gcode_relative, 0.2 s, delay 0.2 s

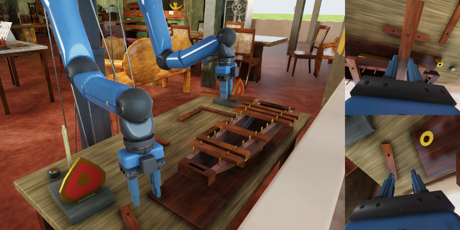R 609 -345 90, 13 -3 -99, 34 94 2, 44. L 516 218 178, 9 1 -100, -2 100 1, 27. Base. Camera 953 -673 503, -58 71 -40, 78 63 1

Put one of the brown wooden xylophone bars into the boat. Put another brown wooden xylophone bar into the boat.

T1 G91 G1 X-3.0 Y-10.2 Z-11.1 A-0.4 B0.0 C-1.2 S44.2
T2 G91 G1 X38.1 Y29.8 Z1.6 A-0.5 B1.6 C-0.5 S0.0
